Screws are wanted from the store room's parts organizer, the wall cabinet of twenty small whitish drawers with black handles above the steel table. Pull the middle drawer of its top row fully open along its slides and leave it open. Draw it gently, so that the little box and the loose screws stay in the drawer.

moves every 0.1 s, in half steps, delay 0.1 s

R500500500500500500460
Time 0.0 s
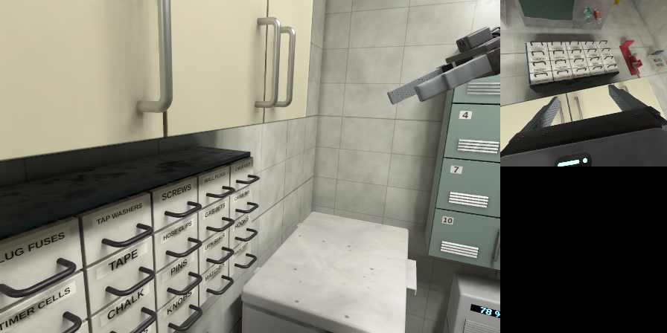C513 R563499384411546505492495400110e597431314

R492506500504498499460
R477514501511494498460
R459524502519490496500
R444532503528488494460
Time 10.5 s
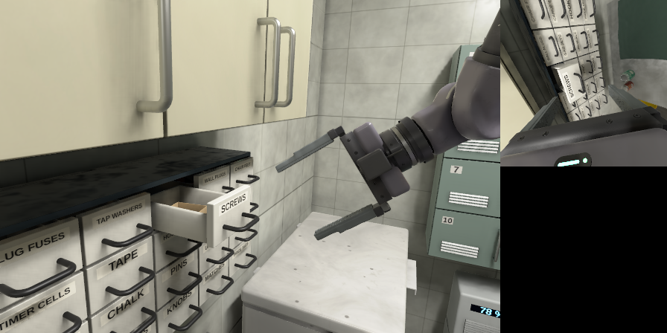C513 R520541370420557520552582475110e582433320

done
